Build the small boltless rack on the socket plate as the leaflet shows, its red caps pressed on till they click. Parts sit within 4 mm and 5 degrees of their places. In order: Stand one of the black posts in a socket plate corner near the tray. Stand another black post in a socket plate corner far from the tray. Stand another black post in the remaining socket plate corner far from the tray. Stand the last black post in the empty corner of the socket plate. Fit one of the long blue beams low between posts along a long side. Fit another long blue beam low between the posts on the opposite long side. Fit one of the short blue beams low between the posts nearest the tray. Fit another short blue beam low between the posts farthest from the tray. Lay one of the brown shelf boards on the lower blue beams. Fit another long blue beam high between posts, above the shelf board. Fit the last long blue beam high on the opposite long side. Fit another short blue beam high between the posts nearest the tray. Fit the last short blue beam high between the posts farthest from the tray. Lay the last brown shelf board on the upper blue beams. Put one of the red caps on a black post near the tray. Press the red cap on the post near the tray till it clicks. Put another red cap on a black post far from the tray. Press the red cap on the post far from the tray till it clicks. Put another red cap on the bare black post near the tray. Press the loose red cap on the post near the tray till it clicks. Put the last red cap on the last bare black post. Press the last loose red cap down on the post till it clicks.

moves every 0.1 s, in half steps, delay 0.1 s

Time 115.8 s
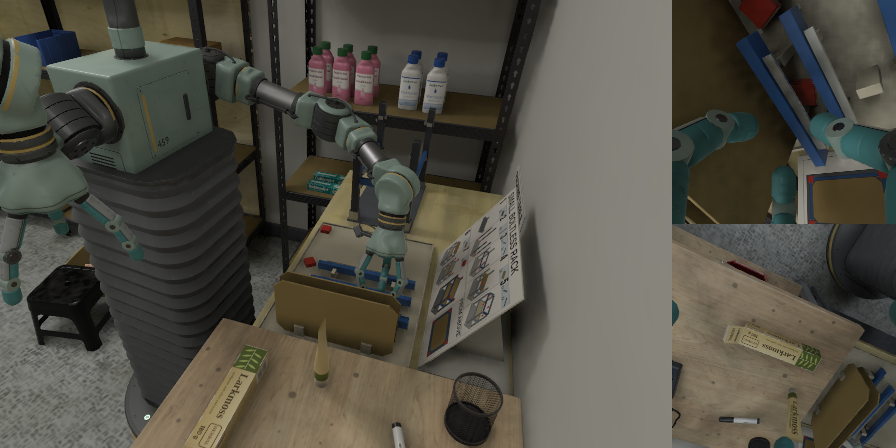C534 R413590360500600500539500592142t500418647i571541647m429541647e352563349 L529665423489593465528537589041t500529647i524486646m476486646e499595503

hold
hold
hold
hold
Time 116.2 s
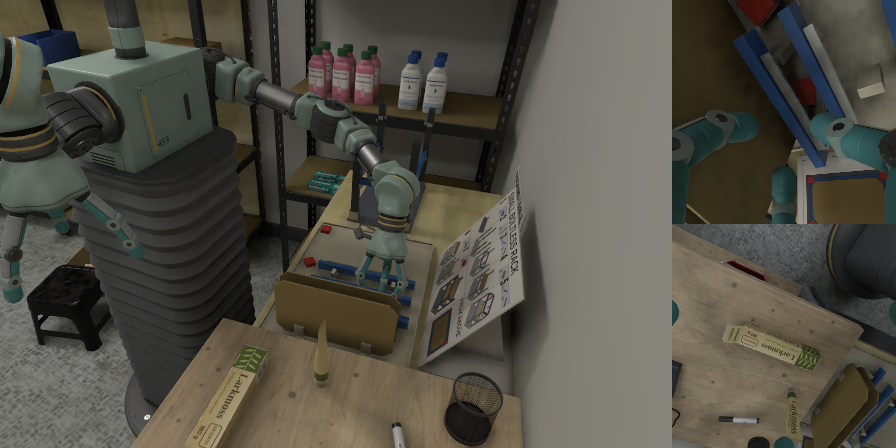C534 R414590360500600500539500592142t500418647i571541647m429541647e352563349 L529665423489593464528537588041t500529647i524486646m476486646e499595503

hold
L496496506
hold
hold
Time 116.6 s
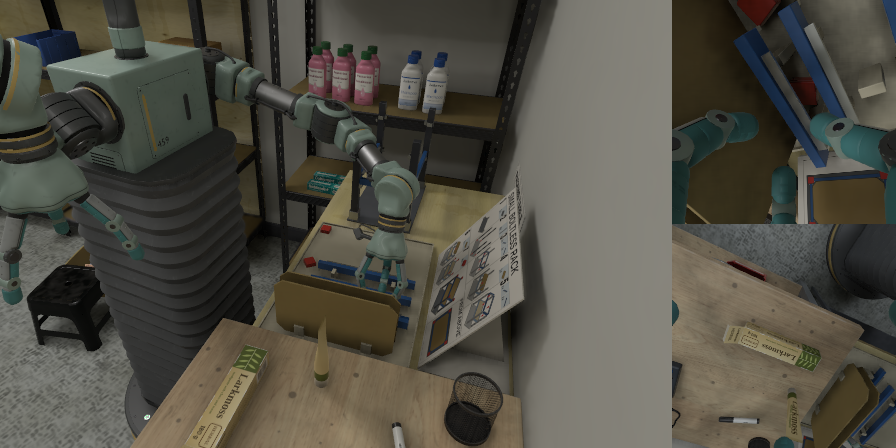C534 R413590360500600500539500592142t500418647i571541647m429541647e352563349 L529665423489593464528537589041t500529647i524486646m476486646e499595504

hold
hold
L494516496
L491534491
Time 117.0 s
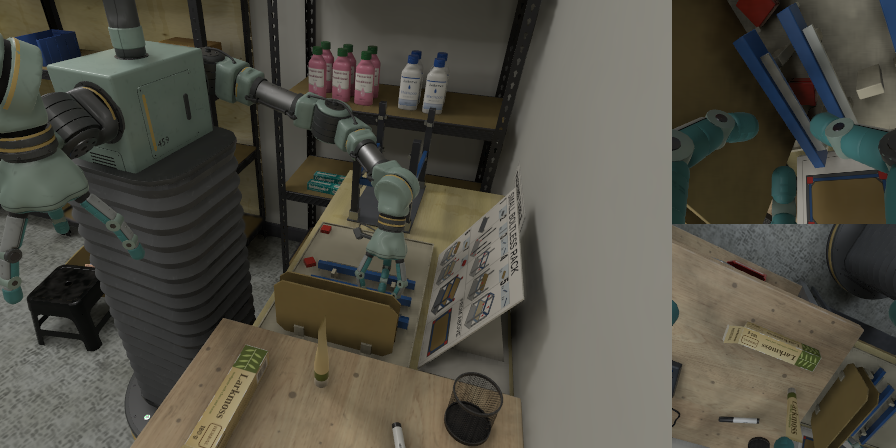C534 R414590360500600500539500592142t500418647i571541647m429541647e352563349 L529665423490593464528537589041t500529647i524486646m476486646e499595504

L489548485499500503500
L492546486
L492542486
L491536489
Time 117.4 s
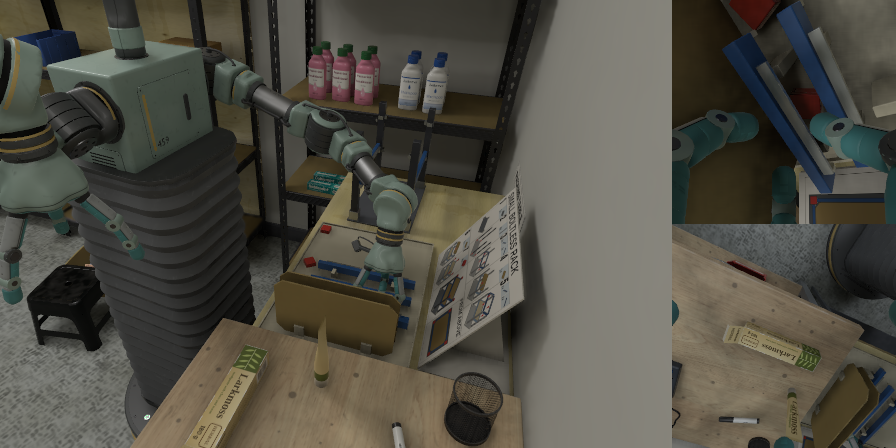C534 R414590360500600500539500592142t500418647i571541647m429541647e352563349 L528675420488593464528538588041t500529647i524486646m476486646e494601496

L493522494
hold
hold
Lt500496500i497502500m503502500
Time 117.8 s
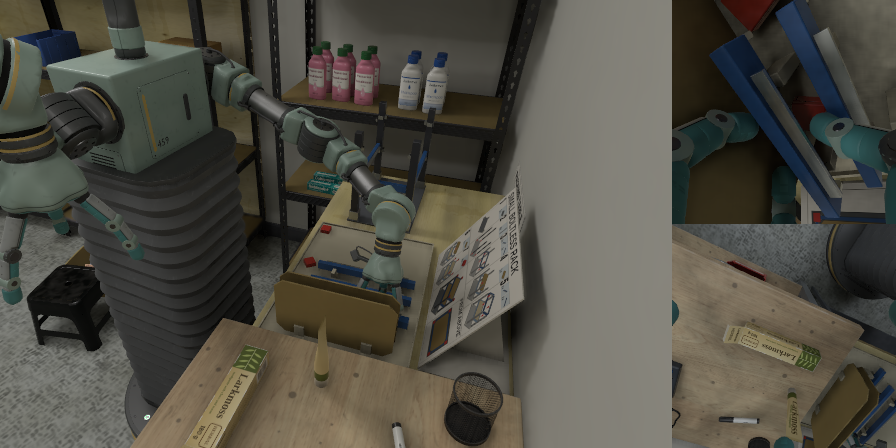C534 R413590360500600500539500592142t500418647i571541647m429541647e352563349 L527678418488593464528538588040t500528647i524486646m476486646e491603493

Lt500488500i490506500m510506500
Lt500488500i490506500
Lt500497499i495502499m504503499
Lt500491495i488507493m512507493
Lt500483491i480512487m520512487
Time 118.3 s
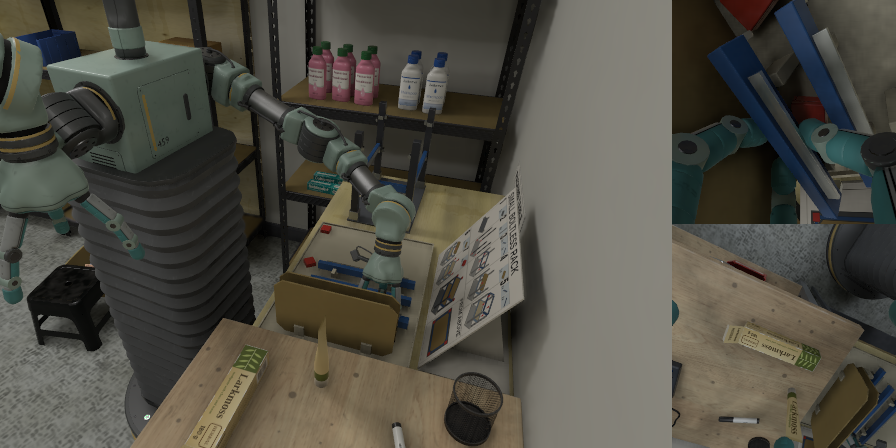C534 R414590360500600500539500592142t500418647i571541647m429541647e352563349 L527678419488593464528538588023t500520647i516490646m483490646e491603493

Lt500480489i477514484m523514484
Lt500482491i483512488m517512488
hold
hold
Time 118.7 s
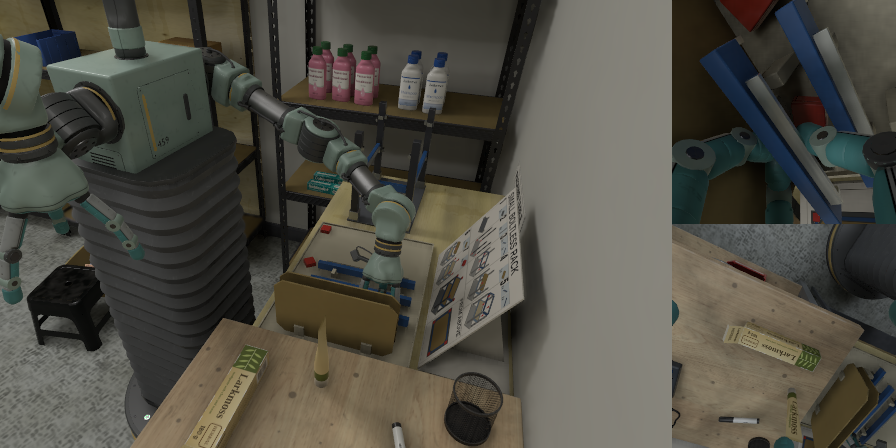C534 R413590360500600500539500592142t500418647i571541647m429541647e352563349 L527678418488593464528538588008t500516644i506492641m494492641e491603493

Li487513490
hold
L496494506
hold
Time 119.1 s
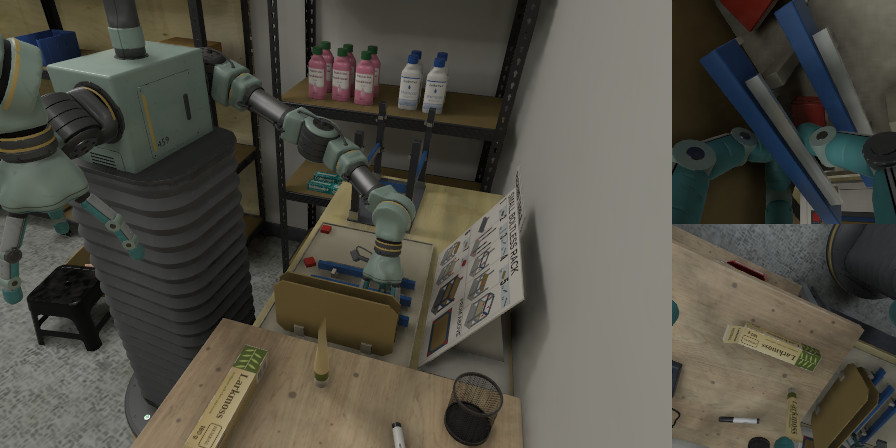C534 R414590360500600500539500592142t500418647i571541647m429541647e352563349 L527678419488593464528538588008t500516644i506492642m494492641e491603493

hold
hold
hold
L498472514
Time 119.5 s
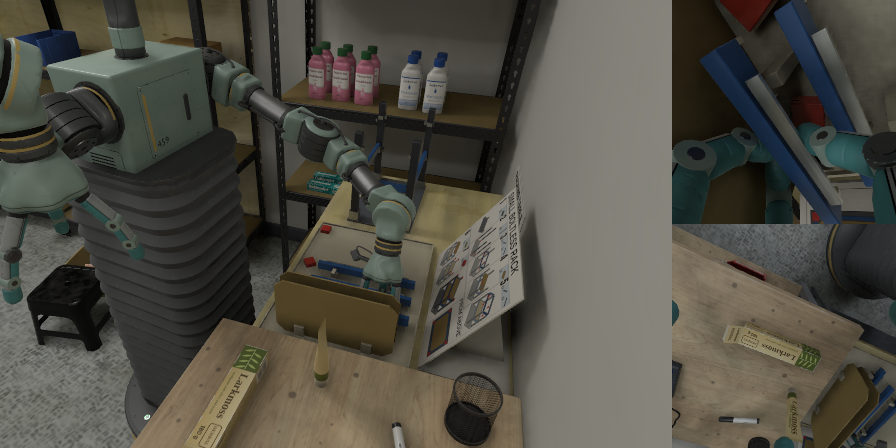C534 R414590360500600500539500592142t500418647i571541647m429541647e352563349 L528678419488593464528538588008t500516644i506492642m494492641e491603493

L500446524
L504414533
L501396541
L499380557
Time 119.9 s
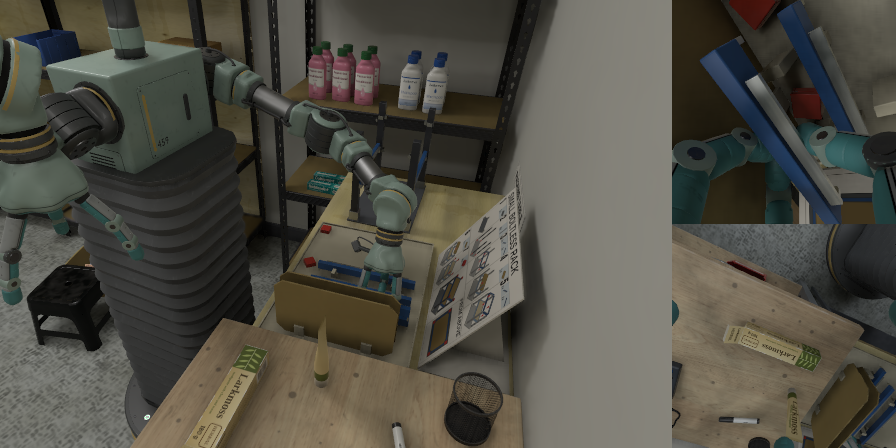C534 R414590360500600500539500592142t500418647i571541647m429541647e352563349 L528668422489593464528538588008t500516644i506492642m494492641e499596504

L497374573
L496376589
L496382600
L500388609
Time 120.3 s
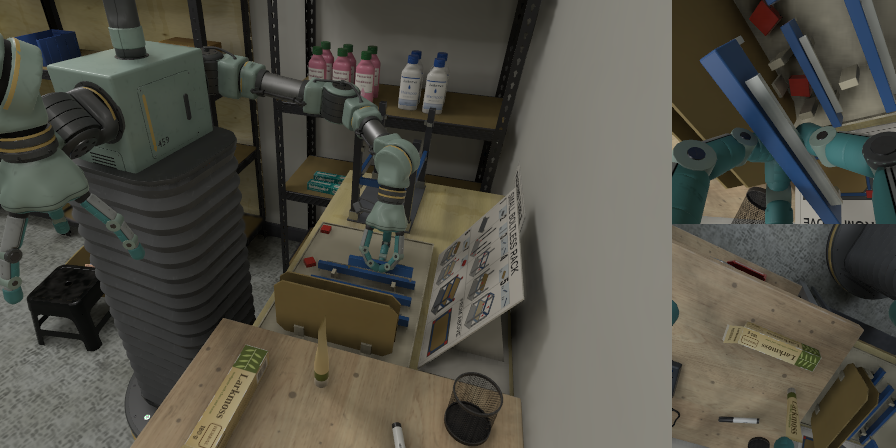C534 R414590360500600500539500592142t500418647i571541647m429541647e352563349 L528647435489593464528538588008t500516644i505492642m494492641e506582523

L502392613500502500500
L503398617501506497500
L505402620502512495500
L507406624506522489500
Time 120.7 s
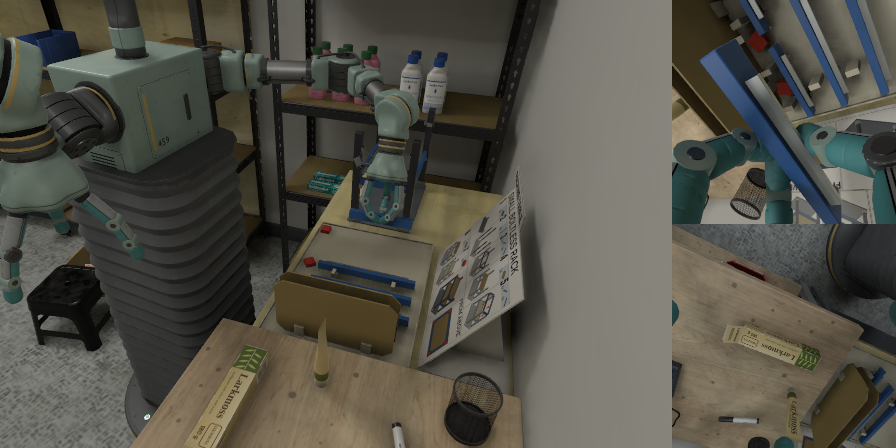C534 R414590360500600500539500592142t500418647i571541647m429541647e352563349 L529628455490593464530537588008t500516644i505492642m494492641e507570544

L507408624509530485500
L508412626512538482500
L511416629513542479500
L514420630514544478500
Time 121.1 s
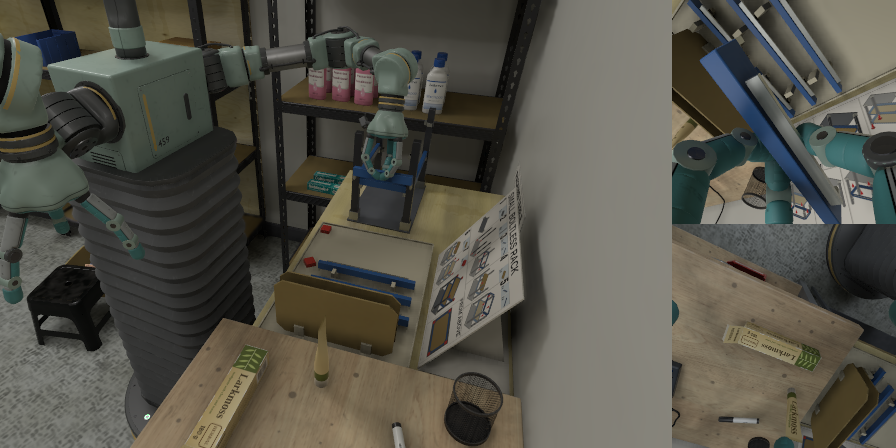C534 R414590360500600500539500592142t500418647i571541647m429541647e352563349 L530612477493595471549529582008t500516644i505492642m494492641e503559560

L515424633516546477500
L515428633519548479500
L519430636523550479500
L519436636526554480500
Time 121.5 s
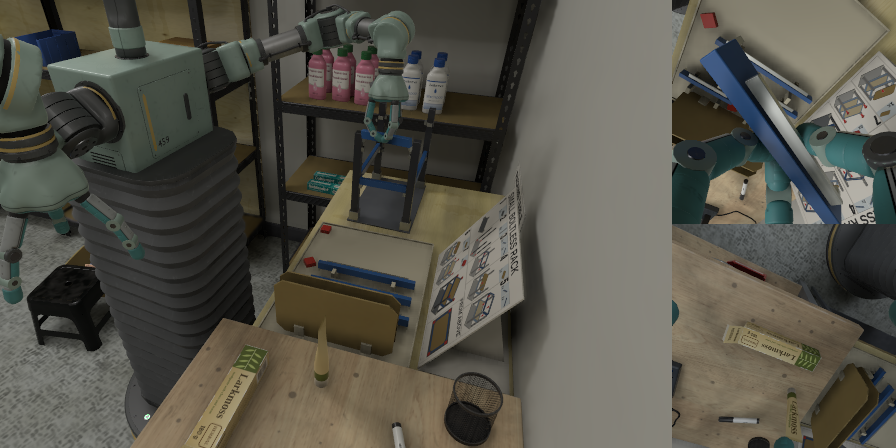C534 R414590360500600500539500592142t500418647i571541647m429541647e352563349 L533599500500598481573513567008t500516644i505492642m494492641e496549573

L521440637529556481500
L524444638532558484500
L527448639533558485500
L529454640536560488500
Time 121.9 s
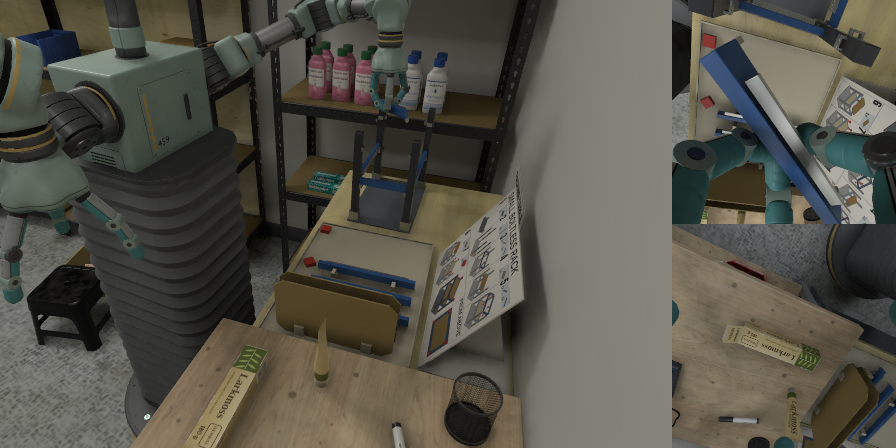C534 R414590360500600500539500592142t500418647i571541647m429541647e352563349 L538589525507600497592494538008t500516644i505492642m494492641e488541582

L531460644538564492500
L534466645540568497500
L536474646540570502500e478492525
L538482645540572506500e486506524
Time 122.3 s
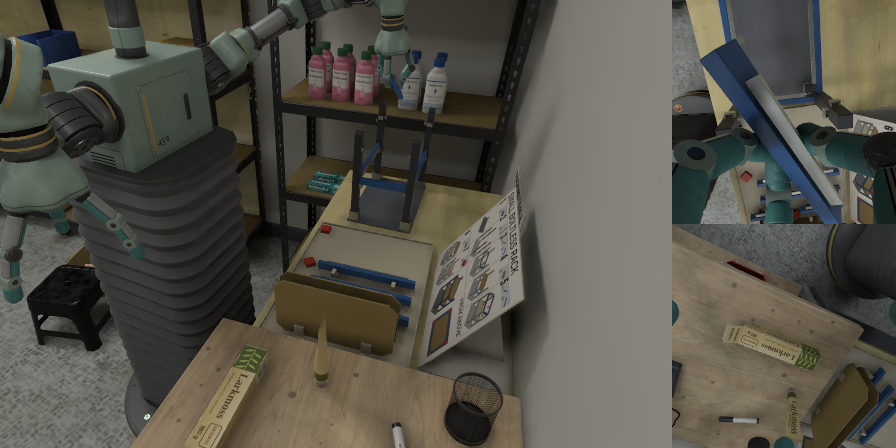C534 R414590360500600500539500592142t500418647i571541647m429541647e352563349 L543583551514598515599487497008t500516644i505492642m494492641e481536587

L542490645540576511500e491516524
L543502643538582516500e496524521
L545512642536584521500e501526517
L545524636532588527500e508534514
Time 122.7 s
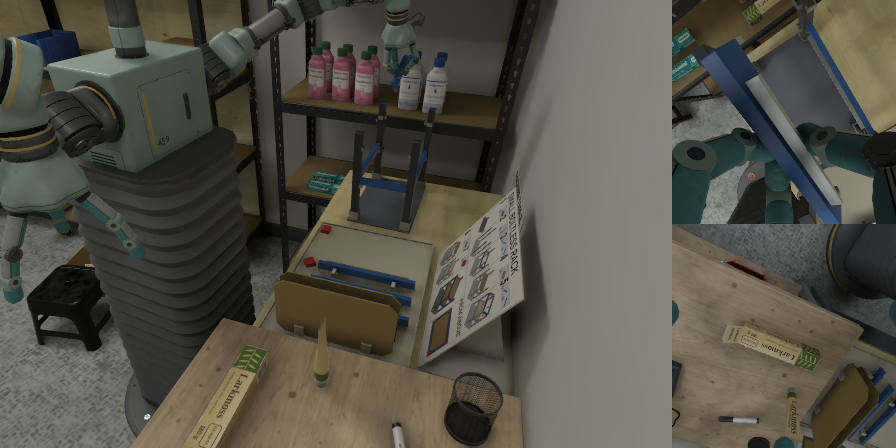C534 R414590360500600500539500592142t500418647i571541647m429541647e352563349 L551582577517594530587500450008t500516644i505492642m494492641e479540593

L545536631527590532500e514536507
L545552622522592536500e522544499
L544570614517594538500e531550491
L542590600513594538500
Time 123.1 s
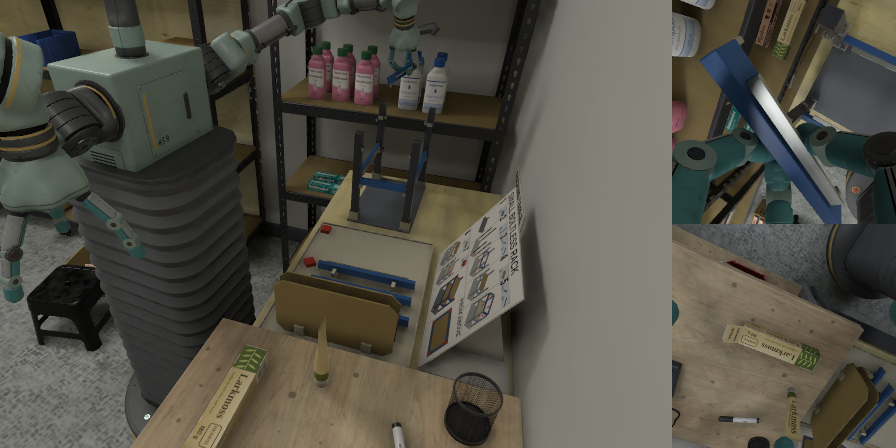C534 R414590360500600500539500592142t500418647i571541647m429541647e352563349 L560589600516592535546524414008t500516644i505492642m494492641e482548593

L540608585506592539500
L535624563502584534500
L528634542498572529500
L516642517498550521500
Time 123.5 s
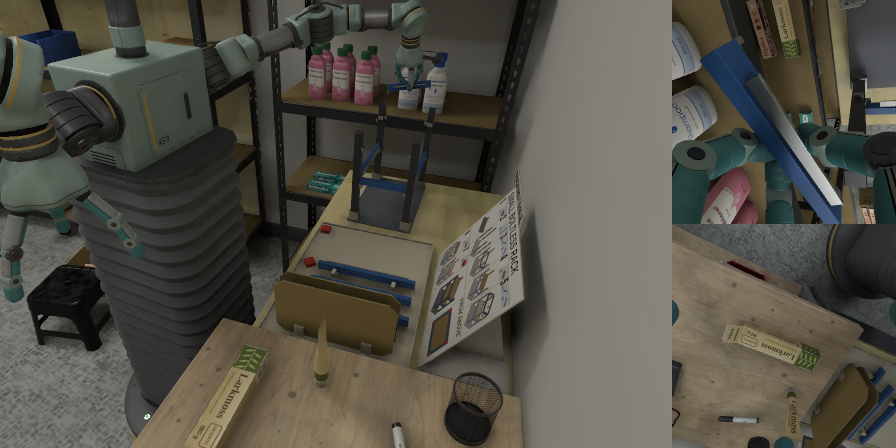C534 R414590361500600500539500592142t500418647i571541647m429541647e352563349 L567609615512595530489531406008t500516644i505492642m494492641e491559587

L507646497499532512500
L497642479
L492634471498506501500
L488608468
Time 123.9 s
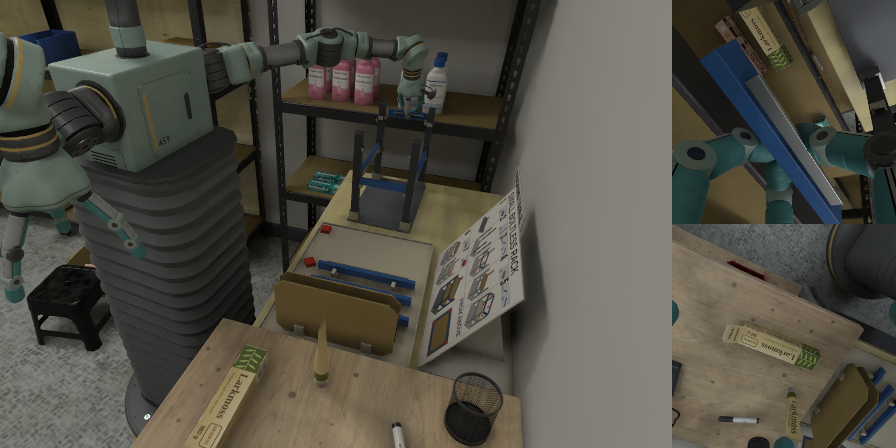C534 R414590360500600500539500592142t500418647i571541647m429541647e352563349 L569636614510596527469529410008t500516644i505492642m494492641e493573586

L487580471
L491542480
L493516488
R497498499
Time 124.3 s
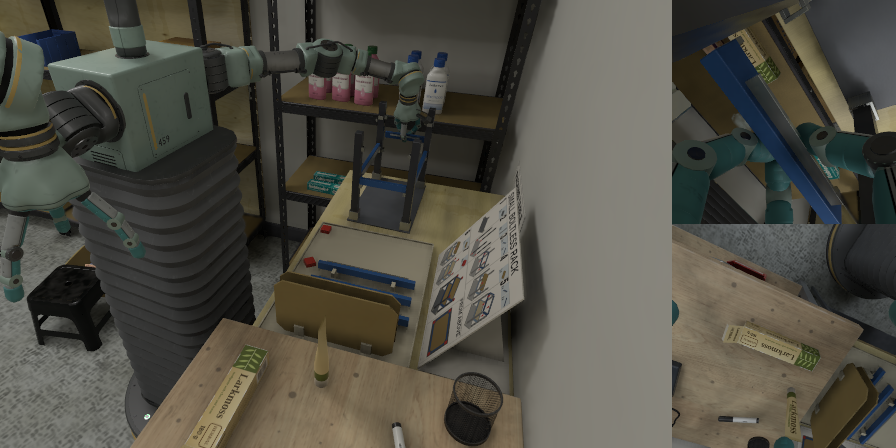C534 R414590361500600500539500592142t500418647i571541647m429541647e352563349 L567650610510596527468528409008t500516644i505492642m494492641e493578587

hold
hold
hold
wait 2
L496498495
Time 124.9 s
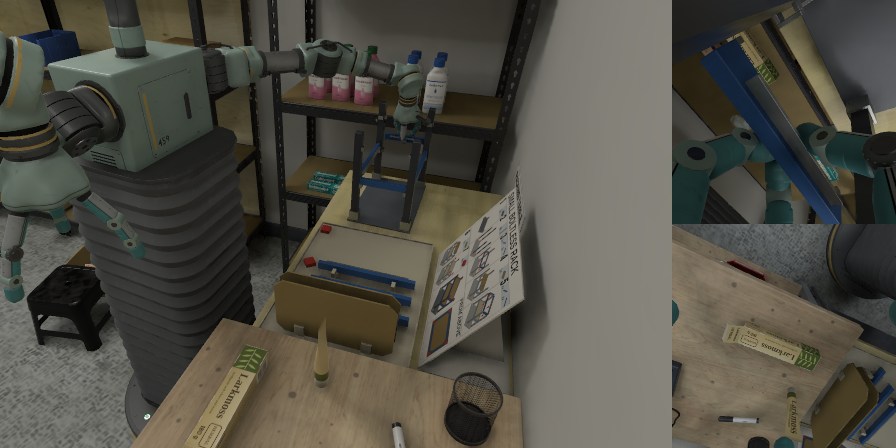C534 R414590361500600500539500592142t500418647i571541647m429541647e352563349 L567650610510596526468528409008t500516644i505492642m494492641e492577587

hold
hold
L497496499
hold
hold
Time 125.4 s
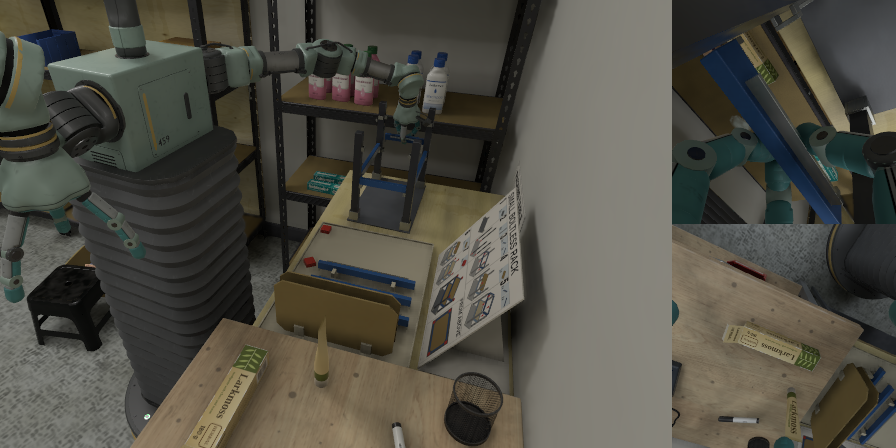C534 R414590361500600500539500592142t500418647i571541647m429541647e352563349 L567650609510596526468528409008t500516644i505492642m494492641e493577587

L497502497499500503500
L497508493498498505500
L496510486499488503500
L493506484501478502500
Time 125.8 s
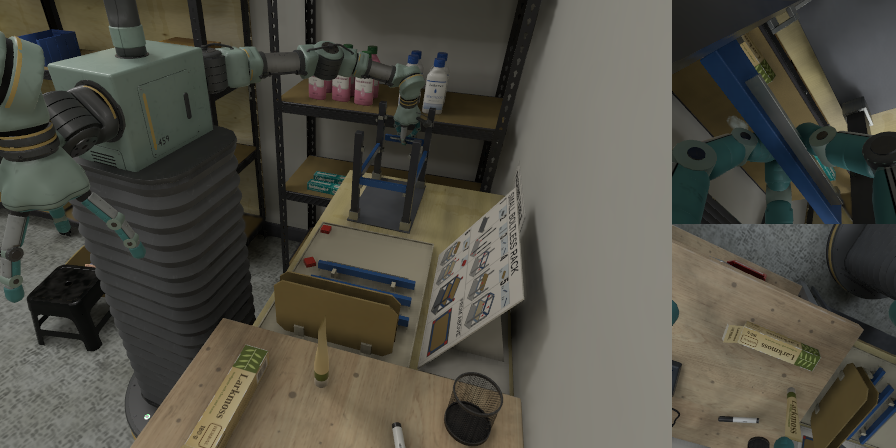C534 R414590361500600500539500592142t500418647i571541647m429541647e352563349 L567652608507596526470527409008t500516644i505492642m494492641e494579584

L489502485500474500500
L488498488500480500500
L486498493500492500500
L484496494500504500500
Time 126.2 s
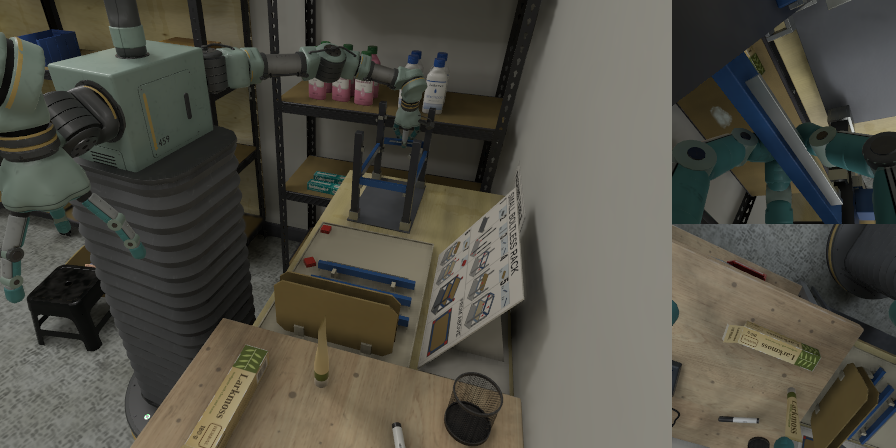C534 R414590360500600500539500592142t500418647i571541647m429541647e352563349 L566653606504596527481527406008t500516644i505492642m494492641e495579583

L485498491500516500500
L488496488500522500500
L493498488500520500500
L495498489500516500500
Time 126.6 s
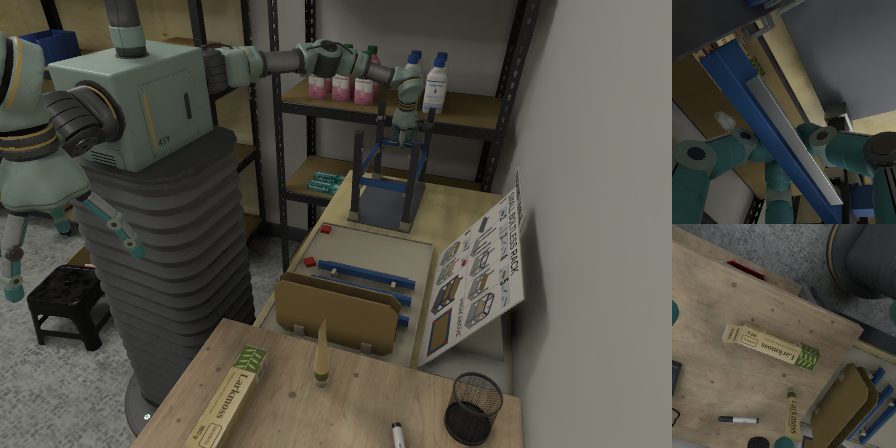C534 R414590361500600500539500592142t500418647i571541647m429541647e352563349 L564653604507596526471527408008t500516644i505492642m494492641e492577588

L499502492
L500502496
L498506496
L497510499
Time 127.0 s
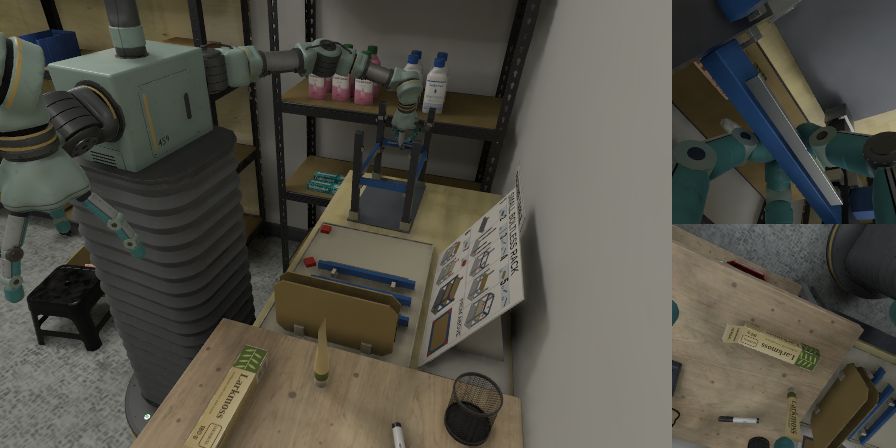C534 R414590360500600500539500592142t500418647i571541647m429541647e352563349 L565653603508596526468527409008t500516644i505492642m494492641e492577588

L496512502
L497510503
L497508503
L497506503
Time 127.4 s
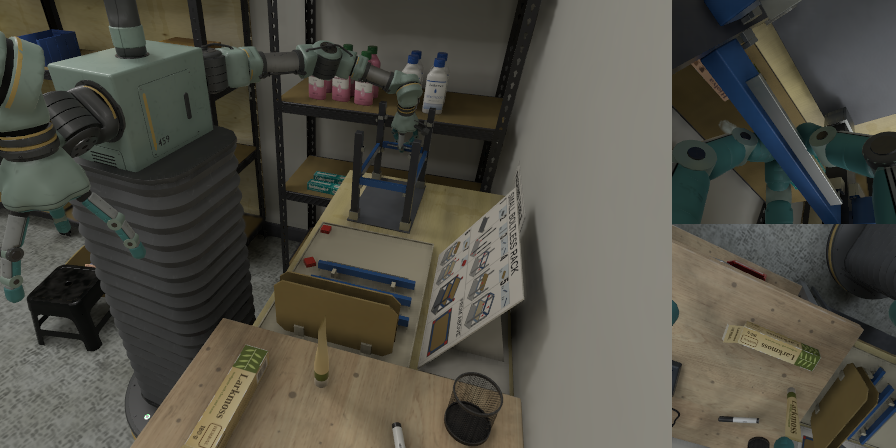C534 R414590361500600500539500592142t500418647i571541647m429541647e352563349 L565656603508596526468527409008t500516644i505492642m494492641e492579587

L497504503
hold
hold
L498500501i487511490
L498502501t500490495i494507495m506507495
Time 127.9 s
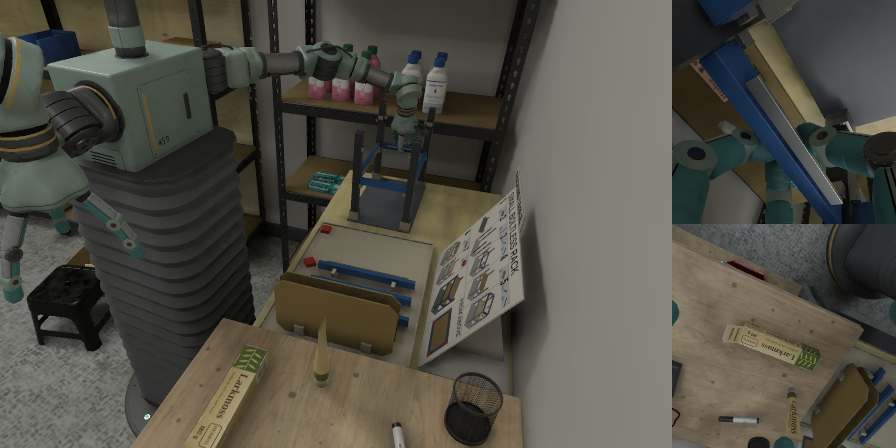C534 R414590360500600500539500592142t500418647i571541647m429541647e352563349 L565657603508596526468527409008t500516644i505492642m494492641e492580587

Lt500504500i509499502m492499502
Lt500513503i519493505m482493505
Lt500515503i521492505m480492505
Lt500513503i517493504m483493504
Lt500505500i508497501m492497501
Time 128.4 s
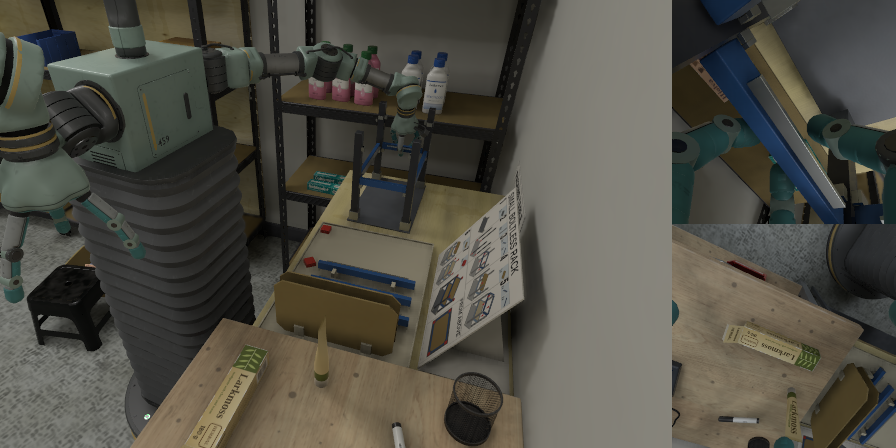C534 R414590361500600500539500592142t500418647i571541647m429541647e352563349 L565658604508596526468527409042t500530647i524485647m476485646e493580587

L495492498i502500500m498500500
L493468494
L493440488t500495500i496503500m503502500
L493410484499496498500t500490500i496503500m509505500
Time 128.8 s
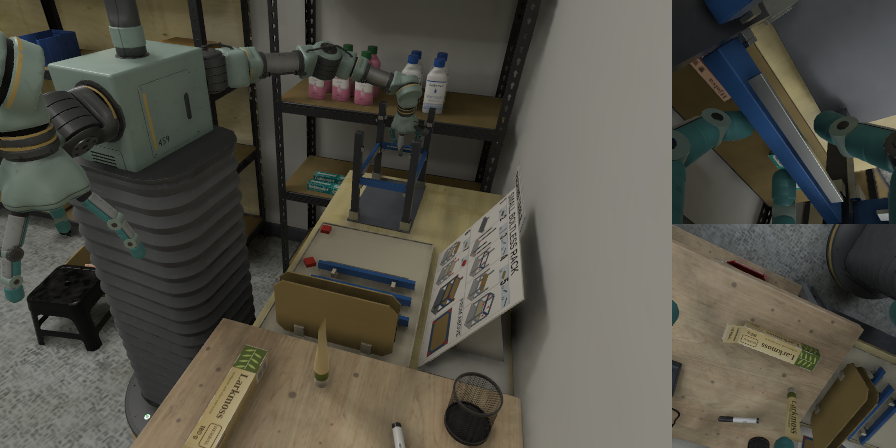C534 R414590361500600500539500592142t500418647i571541647m429541647e352563349 L565653603508596526468527409045t500530646i526485647m474485646e492577588

L492392477497488499500t500493500i496503500m504502500
L492376462496468500500t500495500i495503500m504503500
L489368446494448501500t500497500i495502500m503502500
L486376419491430500500t500498499i497502499m504502499
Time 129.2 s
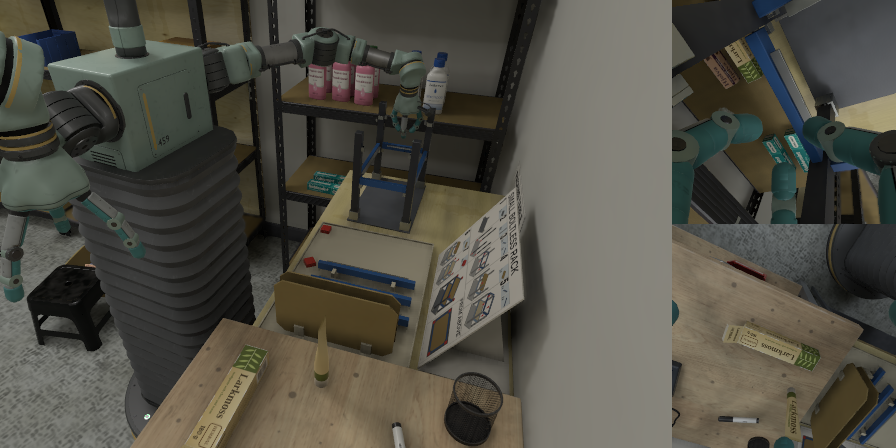C534 R414590361500600500539500592142t500418647i571541647m429541647e352563349 L563633597504597524483525405030t500522647i521488647m479488647e491567588

L483390398491420500500t500491497i489506495m512507495
L477412379489416500500t500497499i495503498m504502498
L473428370489414500500t500491497i488507495m511506495
L468446363491416500500t500505502i504497503m495497503
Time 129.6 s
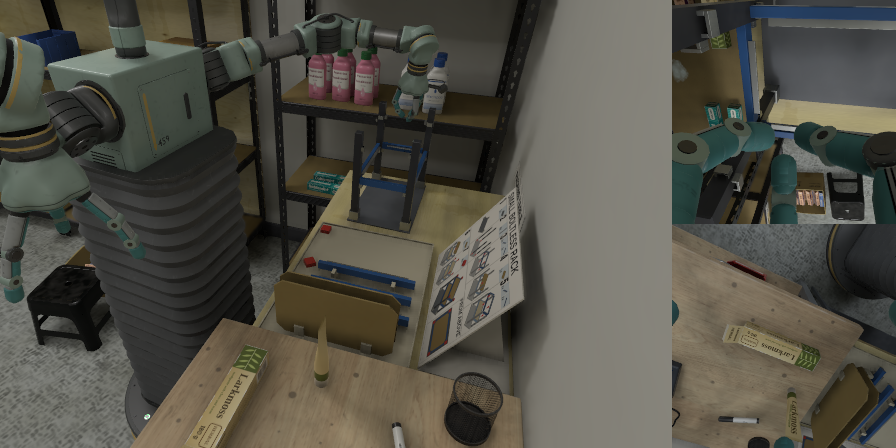C534 R414590360500600500539500592142t500418647i571541647m429541647e352563349 L561618580495598519526520405016t500517645i514492644m487492644e494559582

L464458360491416500500t500505502e517486460
L463468357491418500500e517498464
L461476358491420500500i504498501
L458484357491422500500
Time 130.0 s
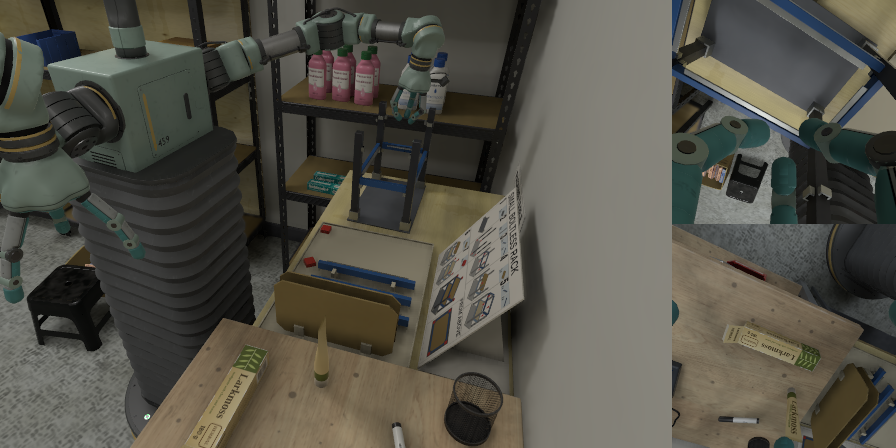C534 R414590360500600500539500592142t500418647i571541647m429541647e352563349 L554610551488599508573514434025t500521646i517490647m482490647e497555575

L457492357494424501500
L454498356494426501500
L454502356496428500500
L452508357496428500500
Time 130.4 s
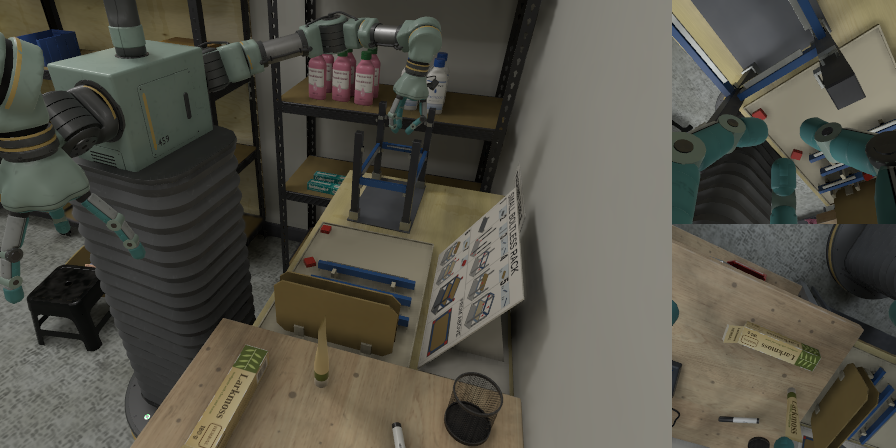C534 R414590360500600500539500592142t500418647i571541647m429541647e352563349 L547609524487599499595512472026t500521647i518489646m482489647e500558570

L451510360496430502500
L449514361496432502500
L449518361498434501500
L447522361500434500500
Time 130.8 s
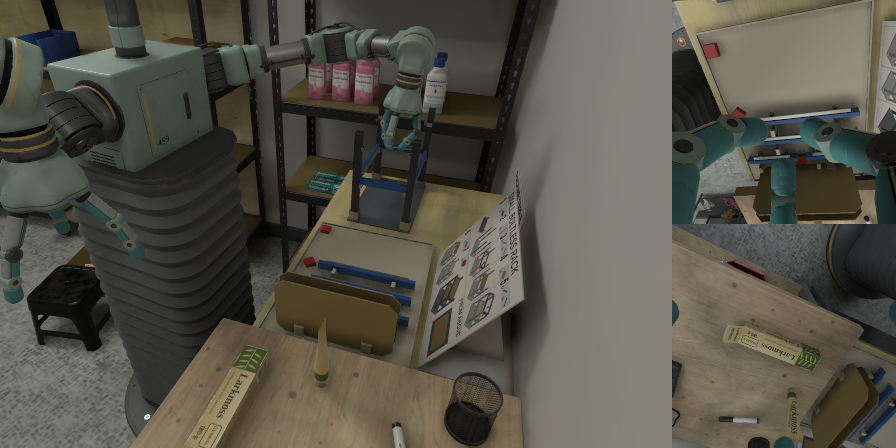C534 R414590360500600500539500592142t500418647i571541647m429541647e352563349 L538612498489599492598512513026t500521647i518489646m482489647e504564560

L446526362501436502500
L444528363501436502500
L444532363501438502500
L443534366503440501500
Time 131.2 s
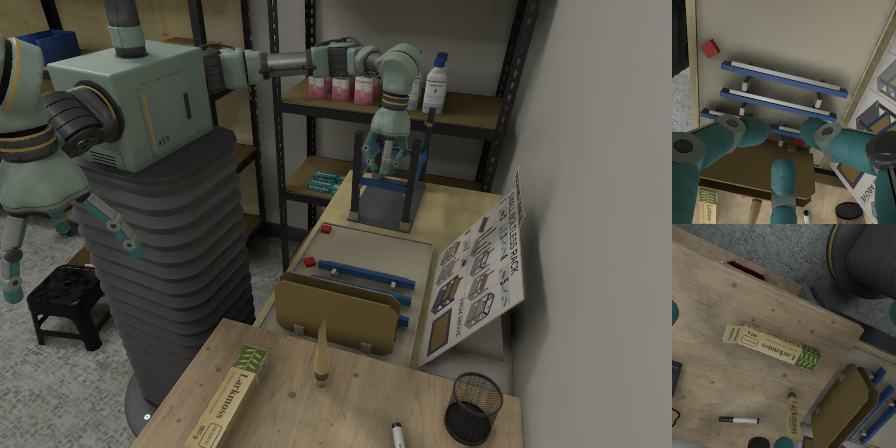C534 R414590360500600500539500592142t500418647i571541647m429541647e352563349 L529617473492599489586513550026t500521647i518489646m482489647e507571544

L443536366503440501500e501546384
L442540368503442501500e491550377
L441544371503442501500
L440546374504444500500
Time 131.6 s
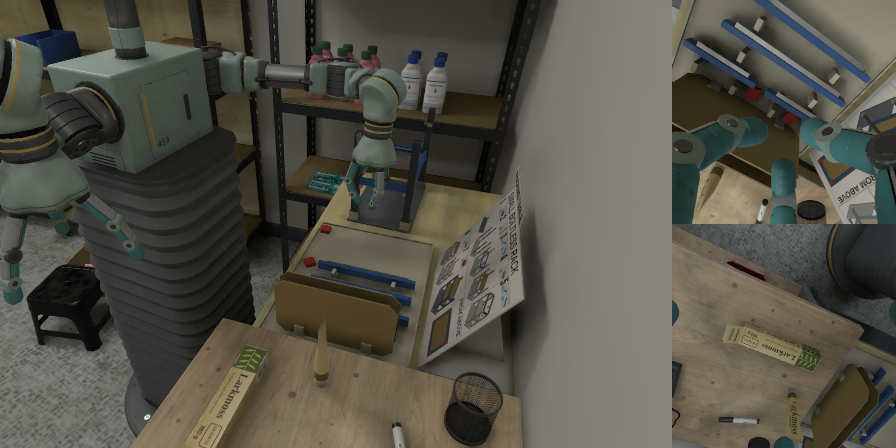C534 R414590360500600500539500592142t500418647i571541647m429541647e352563349 L519625448495599489563512577026t500521647i518489646m482489647e506579523

L440552375504444500500
L440558380504450500500
L444560389504458500500
L455558413502474499500
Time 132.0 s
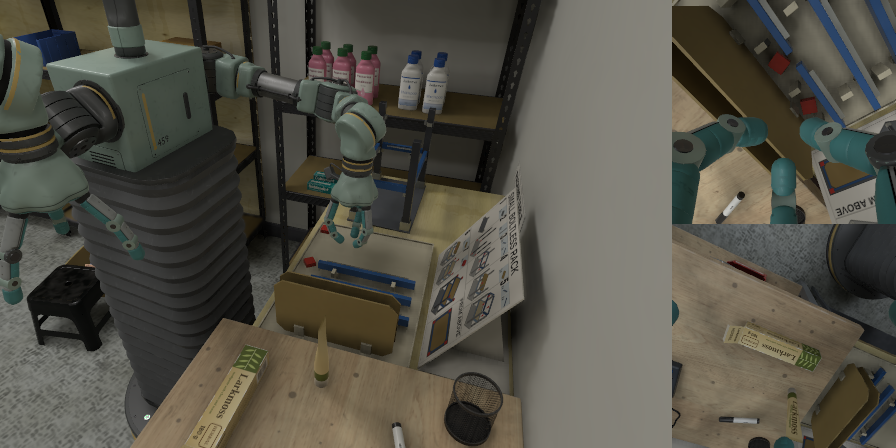C534 R414590360500600500539500592142t500418647i571541647m429541647e352562349 L509635426497600492535509593026t500521647i518489646m482489647e499585501

L468552442500488500500
L483532472
L492514492
hold
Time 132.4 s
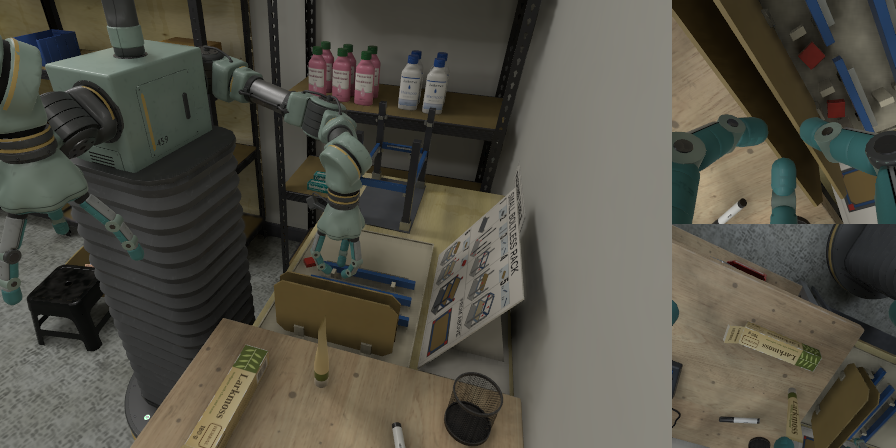C534 R414590360500600500539500592142t500418647i571541647m429541647e352562349 L505643418497600492530508595026t500521647i518489646m482489647e494590493

hold
hold
hold
hold
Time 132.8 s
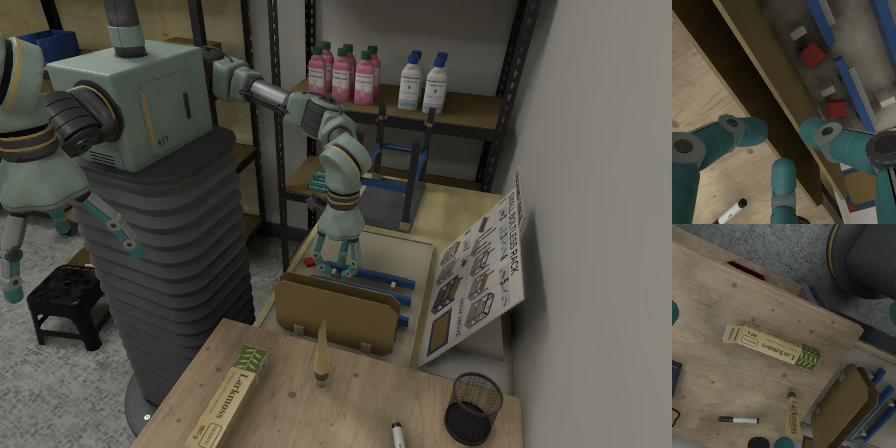C534 R414590360500600500539500592142t500418647i571541647m429541647e352562349 L505643418497600492530509595026t500521647i518489646m482489647e494590493

L500496504
L501498506
hold
hold
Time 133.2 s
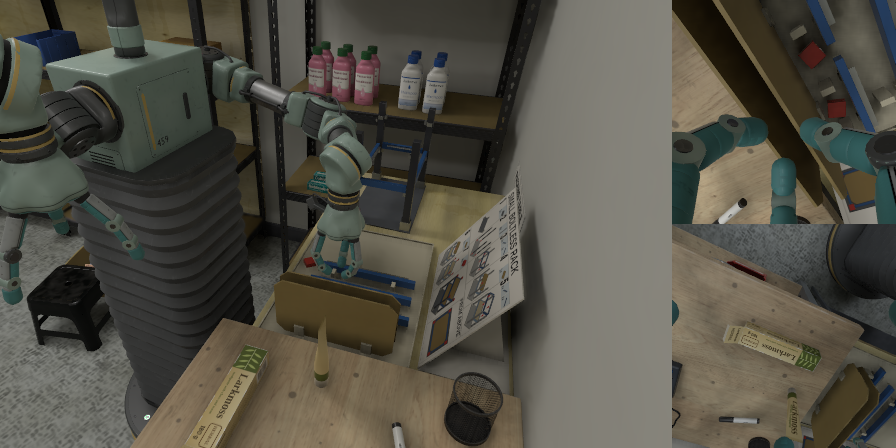C534 R414590360500600500539500592142t500418647i571541647m429541647e352562349 L505643418497600492530509595026t500521647i518489646m482489647e495590493

hold
hold
L497516503500498500500
L497534503
L498550501
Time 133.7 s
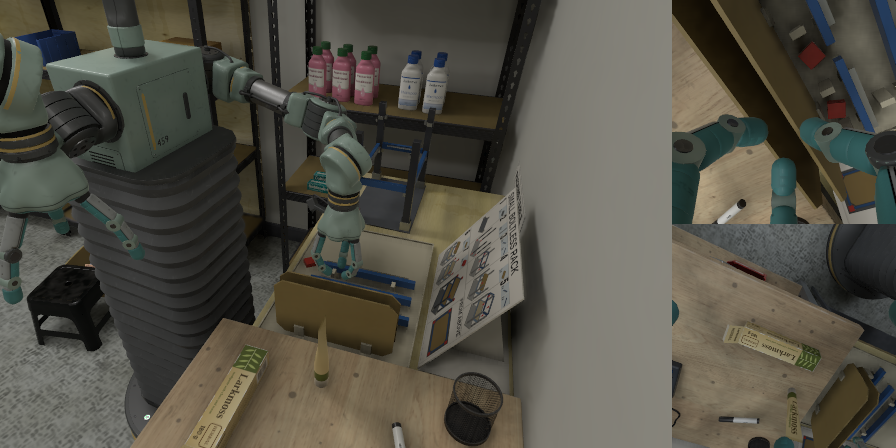C534 R414590360500600500539500592142t500418647i571541647m429541647e352562349 L505646418497600492530509595026t500521647i518489646m482489647e494592493

L498548501
L497546499
L498542501
L498528501
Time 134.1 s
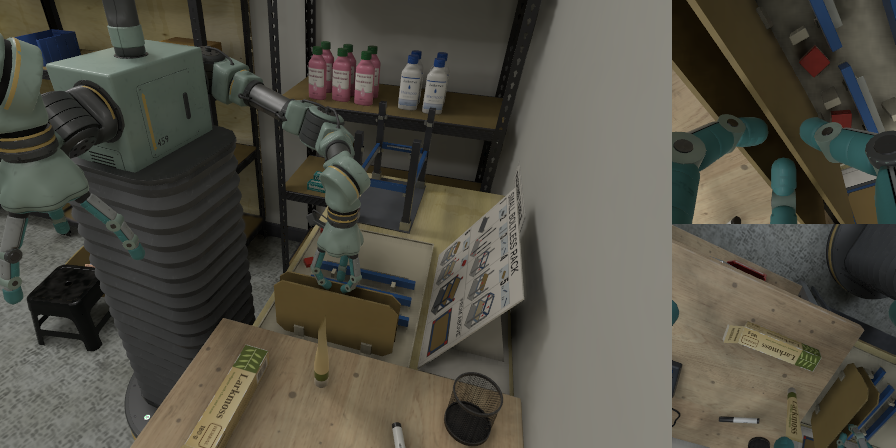C534 R414590360500600500539500592142t500418647i571541647m429541647e352562349 L505655417497600492530509595026t500521647i518489646m482489647e492597492

hold
hold
Lt500496500i497502500m504502500
Lt500495500i496502500m504503500
